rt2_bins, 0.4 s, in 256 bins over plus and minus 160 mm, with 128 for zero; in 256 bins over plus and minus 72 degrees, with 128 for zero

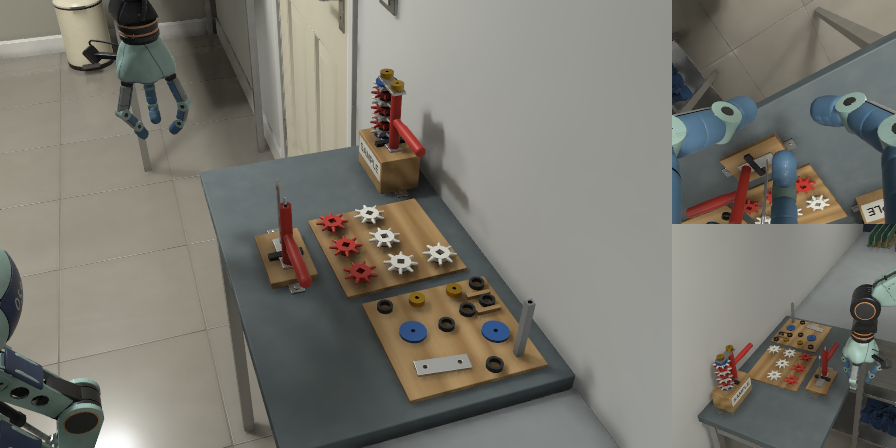R 345 68 213, 1 0 -100, 86 51 1, 40, tips 0 -28 147, 24 14 146, -24 14 147. Base. Camera 326 -976 771, 24 76 -61, 95 -30 0

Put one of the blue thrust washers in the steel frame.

0 128 128 128 128 128 128 51 128 95 131 157 145 131 98 145 130 128 128 128
